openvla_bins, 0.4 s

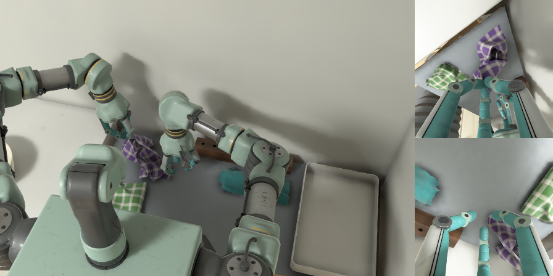R -82 79 1422, 0 65 76, -98 -17 14, 32, tips 0 -24 146, 21 12 147, -21 12 147. L -235 -11 1432, 23 67 70, 26 -74 62, 0, tips 0 9 144, 2 -5 142, -7 -1 143. Camera 1205, 0 -65 -76

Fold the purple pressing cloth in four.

117 127 138 129 132 133 58 128 128 128 128 128 128 128 128 128 128 128 128 128 128 128 34 128 128 128 128 128 128 128 128 128
